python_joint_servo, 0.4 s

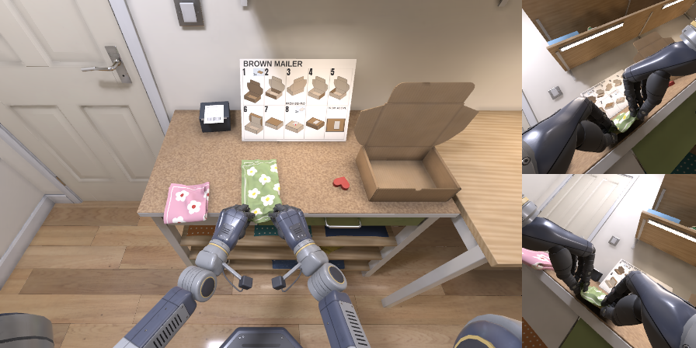R joints 18 -19 -23 89 116 -23 -125, 460 -37 840, 66 35 -66, 62 25 75, 0, tips 15 38 126, 21 50 126, 3 51 125, -13 47 122, -28 49 109. L joints -57 -19 24 89 35 15 -23, 460 34 839, 67 -34 -66, -62 24 -75, 0, tips 14 -38 125, 22 -50 126, 4 -50 126, -12 -46 121, -28 -49 109. Torso joints 623. Base. Head 0 51. Camera 107 1 1479, 63 0 -78, 0 -100 0
right.servo_j([0.315, -0.329, -0.408, 1.558, 2.027, -0.400, -2.178])
right.gripper.move(0.000)
right.move_thumb(0.015, 0.038, 0.126)
right.move_index(0.021, 0.050, 0.126)
right.move_middle(0.003, 0.051, 0.125)
right.move_ring(-0.013, 0.047, 0.122)
right.move_little(-0.028, 0.049, 0.109)
left.servo_j([-0.996, -0.326, 0.420, 1.553, 0.606, 0.261, -0.394])
left.gripper.move(0.000)
left.move_thumb(0.014, -0.038, 0.125)
left.move_index(0.022, -0.050, 0.126)
left.move_middle(0.004, -0.050, 0.126)
left.move_ring(-0.012, -0.046, 0.121)
left.move_little(-0.028, -0.049, 0.109)
torso.move(0.623)
base.move(0.000, 0.000, 0.000)
head.move(-0.001, 0.891)

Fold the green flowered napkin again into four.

right.servo_j([-0.054, -0.389, -0.186, 1.798, 1.408, -0.212, -1.416])
right.move_thumb(0.017, 0.060, 0.117)
right.move_index(0.020, 0.038, 0.121)
right.move_middle(0.004, 0.046, 0.123)
right.move_little(-0.028, 0.050, 0.109)
left.servo_j([-0.457, -0.372, 0.043, 1.794, 0.781, -0.038, -0.671])
left.move_thumb(0.017, -0.057, 0.119)
left.move_index(0.020, -0.041, 0.122)
left.move_middle(0.004, -0.045, 0.123)
left.move_ring(-0.012, -0.047, 0.121)
head.move(-0.001, 0.888)
